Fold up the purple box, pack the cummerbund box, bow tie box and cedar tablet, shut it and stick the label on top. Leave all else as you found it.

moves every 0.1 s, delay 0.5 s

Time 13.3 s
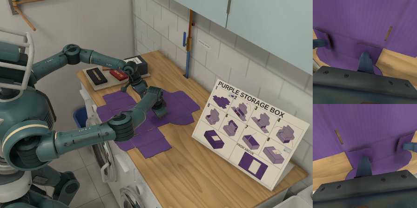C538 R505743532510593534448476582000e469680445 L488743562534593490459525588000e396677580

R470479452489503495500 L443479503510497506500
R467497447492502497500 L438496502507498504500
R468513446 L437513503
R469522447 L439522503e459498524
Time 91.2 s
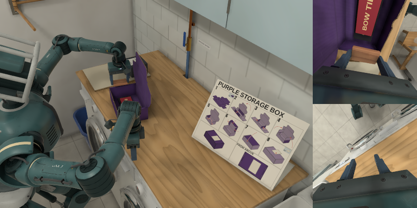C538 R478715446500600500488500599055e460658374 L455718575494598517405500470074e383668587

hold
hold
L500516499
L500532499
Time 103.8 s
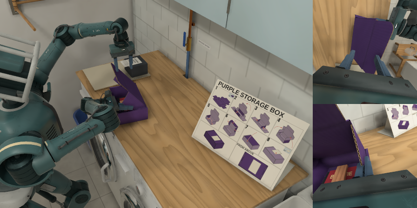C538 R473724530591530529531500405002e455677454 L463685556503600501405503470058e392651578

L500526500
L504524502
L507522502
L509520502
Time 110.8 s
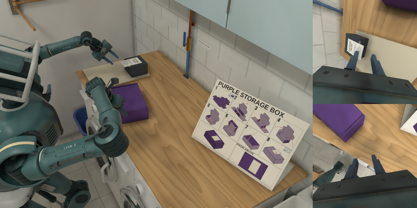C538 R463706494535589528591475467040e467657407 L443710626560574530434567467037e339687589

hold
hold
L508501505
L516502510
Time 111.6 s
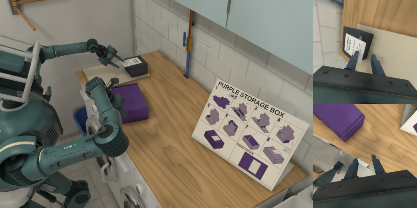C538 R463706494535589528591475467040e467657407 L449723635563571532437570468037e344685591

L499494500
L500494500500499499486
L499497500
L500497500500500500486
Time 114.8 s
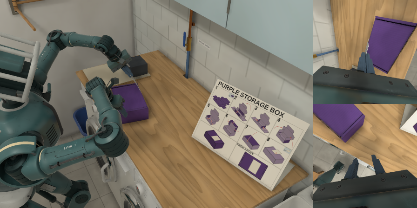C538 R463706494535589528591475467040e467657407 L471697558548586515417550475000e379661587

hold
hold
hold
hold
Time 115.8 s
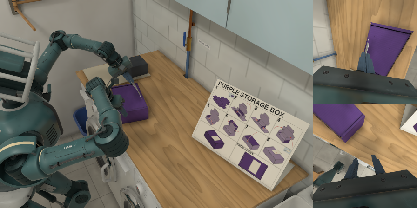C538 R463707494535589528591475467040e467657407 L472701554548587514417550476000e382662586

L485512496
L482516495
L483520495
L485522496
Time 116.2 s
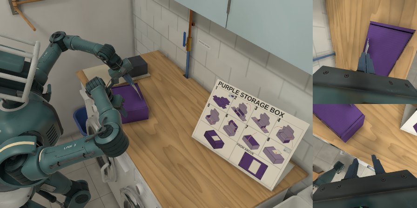C538 R463706494535589528591475467040e467657407 L472705554548587514417550476000e382663587

L489523497
L492523498
L496519499e498503501
L498512500
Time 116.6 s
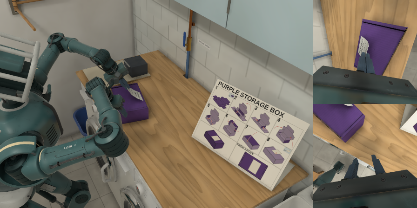C538 R463706494535589528591475467040e467657407 L465711552548586514417550476000e378666588

L500505500
L500502500500500500514
hold
hold
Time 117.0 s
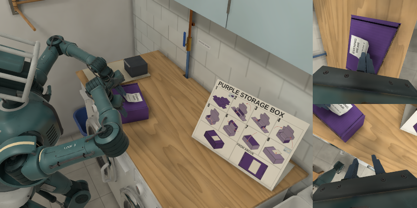C538 R463707494535589528591475467040e467657407 L461720551548587514417550476000e375670590

hold
hold
L498497499
L496492499
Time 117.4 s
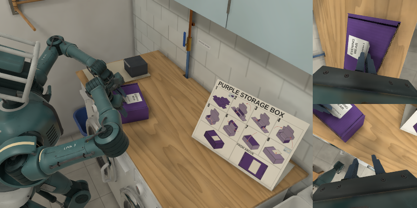C538 R463706494535589528591475467040e467657407 L461722551548586514417550476005e375670590

L493486498
L491483497
L493488498
hold
hold
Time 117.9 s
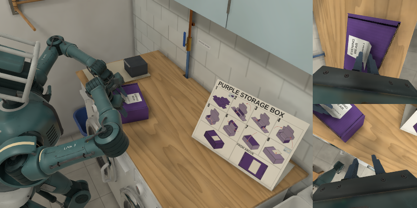C538 R463707494535589528591475467040e467657407 L461722551548587514417550476014e375670590

hold
hold
hold
L500501499
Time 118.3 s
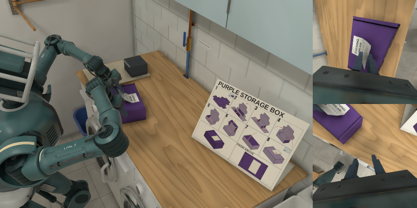C538 R463706494535589528591475467040e467657407 L458716550549586514417550476014e373669590

hold
hold
hold
L496507501496500514486
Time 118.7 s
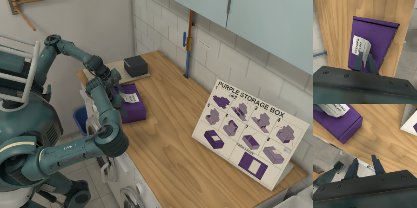C538 R463707494535589528591475467040e467657407 L458716550548586514417550476014e373669590

L493514501493499527500
L495521500494499524500
L497525499496500513500
L498522500
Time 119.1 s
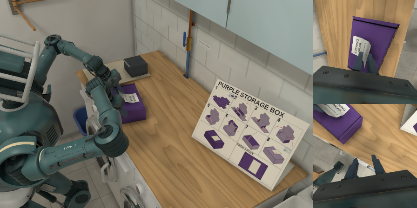C538 R463707494535589528591475467040e467657407 L458717550548586514417550476014e373669590

L498517500
hold
L498518500499500503500
hold
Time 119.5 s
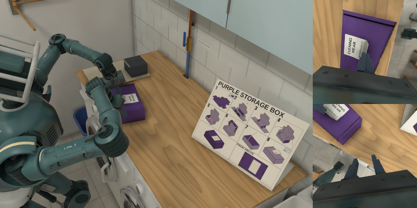C538 R463707494535589528591475467040e467657407 L456722550524597507407525472000e380667588

L498517500e503500499
L498511500
L501504501
L515503505
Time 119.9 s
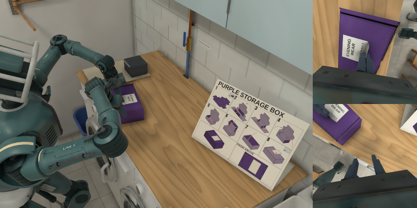C538 R463706493535589528591474467040e467657407 L456724550523597507407524472000e381668588

L530504509
L526510508
L512516504
L502518502
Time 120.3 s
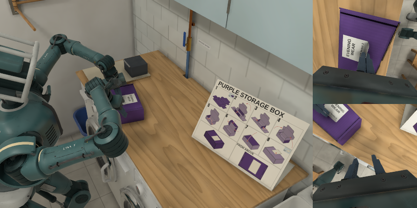C538 R463706493535589528591475467040e467657407 L456724550522597506407523472000e381667588

hold
hold
L501517502
L501511502
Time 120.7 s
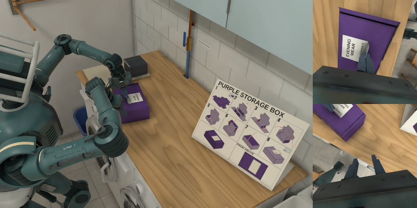C538 R463706493535589528591475467040e467657407 L464724552520598506406521472000e387667586

L504505503
L519503507
L533504510
L527510508
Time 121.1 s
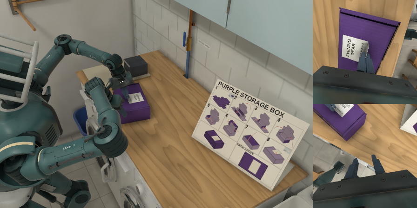C538 R463706493535589528591474467040e467657407 L464724552521597506407522472000e387667586

L512516504e508502497
L502518502
hold
hold
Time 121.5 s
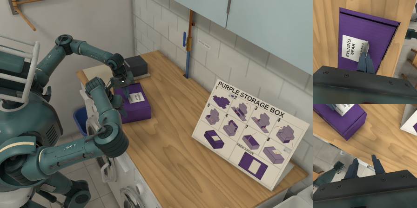C538 R463706494535589528591475467040e467657407 L467724553520598506406521472000e389667585

hold
L500499503500500502540
L496480504500500502540
L481464507500500500540
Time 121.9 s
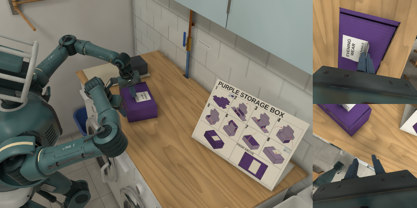C538 R462706493535589528591474467040e467657407 L473724555521598506407522472000e394666583

L461461509500500499540
L448470512500500499540
L444478514500500500540
L442480514500500500540
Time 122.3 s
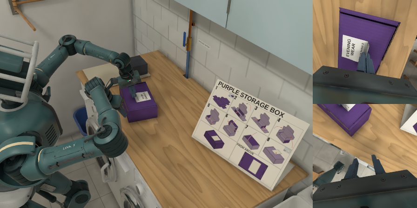C538 R463706493535589528591475467040e467657407 L473724555520598506406521472004e394666583

L443481514
L451485512
L462489509
L479494505
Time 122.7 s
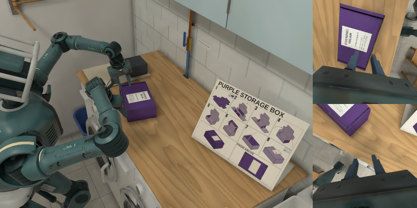C538 R463706494535589528591475467040e467657407 L460710559520598506406521472040e381664587

hold
L499500500
hold
L502501500500500500460
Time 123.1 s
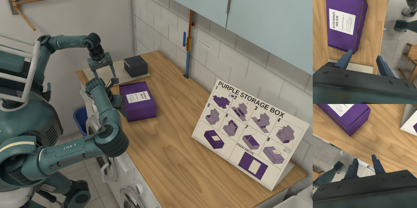C538 R463706494535589528591475467040e467657407 L437702564521598506406522472076e360671591

L516507496500500500460e510490499
L531513492500501500460
L543516489500501500460
L548520487500501500460
L551521487500501500460
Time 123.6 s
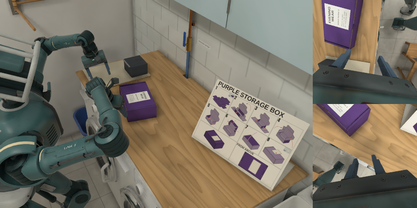C538 R463706494535589528591475467040e467657407 L431701565520598506406521472080e356673592

L551522487500501500460
L546525488500501499464
L539530489500501499500
L523531494e522504493
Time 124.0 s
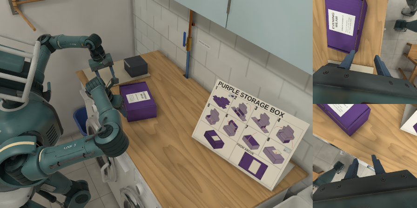C538 R463706494535589528591475467040e467657407 L443705563520598506406521473054e365668591

L509530498
L501522500
L499514500
L500506500
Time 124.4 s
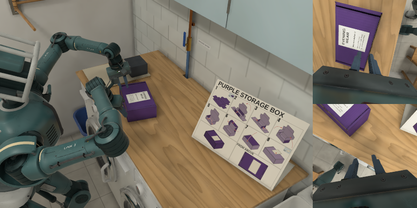C538 R463706494535589528591475467040e467657407 L463714557519598506406520474018e384665586

L500503500
L500497500
L503491501
L518490504
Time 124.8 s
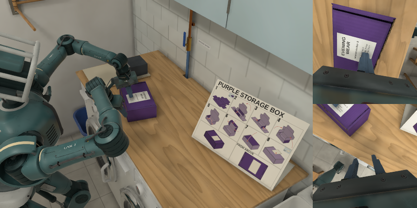C538 R463706494535589528591475467040e467657407 L469726556520598505405521475000e390667585

L531496507
L525507506
L510513503
L501510501
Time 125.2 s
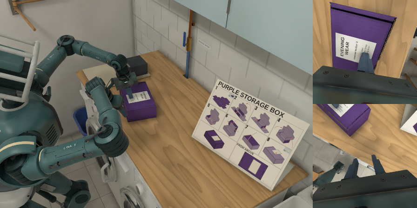C538 R463707494535589528591475467040e467657407 L469727556520598506406521475000e390667585

L500504500
L500498501
L502492501
L517491505
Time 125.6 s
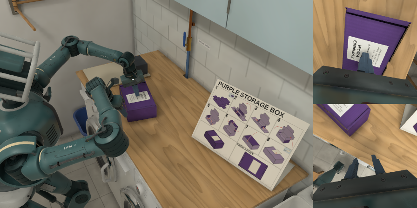C538 R463707494535589528591475467040e467657407 L478725558520598505405520475000e397667582

L531496507
L526507506e519501488
L510513503
L500509501
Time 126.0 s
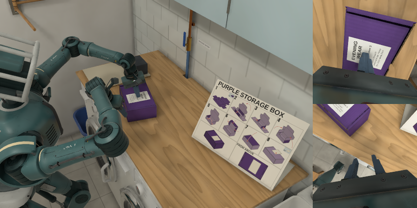C538 R463707494535589528591475467040e467657407 L479727558520598505405521475000e397668582

L499506500
hold
hold
hold
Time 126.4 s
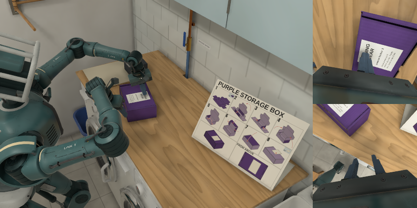C538 R463707494535589528591475467040e467657407 L487725560520598505405520475000e404668578

L498487501500500501540
L494468502500500501540
L479458506500500500540
L461462510500500500540
L448471515500500500540
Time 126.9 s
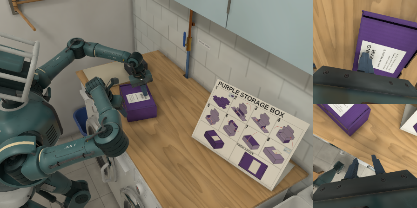C538 R463706494535589528591475467040e467657407 L488726561521598505406521475000e404668578

L444478516500500500540
L442482516499500500540
L443483516499500500534e448507515
L451485514
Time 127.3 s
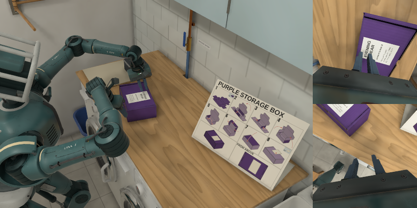C538 R463707494535589528591475467040e467657407 L484716561520598506405521475019e400664579

L462489510500500501500
L478494505
hold
hold
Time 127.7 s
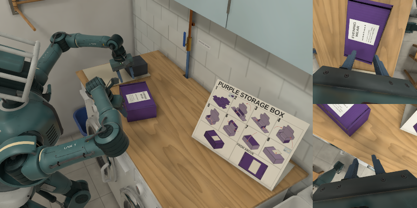C538 R463706494535589528591475467040e467657407 L462706568521598505406522475055e380664588

hold
hold
hold
hold
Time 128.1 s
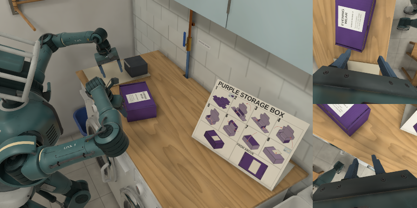C538 R463706494535589528591475467040e467657407 L446701572521598505406521475080e365668591

hold
hold
hold
hold
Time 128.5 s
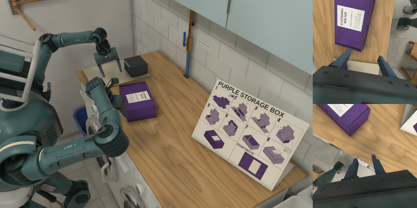C538 R463707494535589528591475467040e467657407 L446701572520598505406521475080e365668591

hold
hold
hold
hold
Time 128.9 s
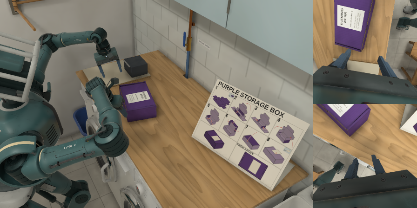C538 R463706494535589528591475467040e467657407 L446701572520598505406521475080e365668591

hold
hold
hold
hold
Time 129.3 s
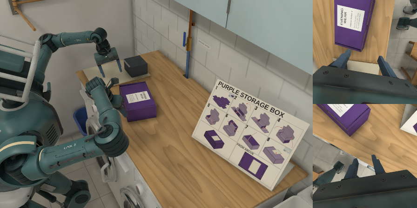C538 R463706494535589528591475467040e467657407 L446701572520598505406521475080e365668591

done
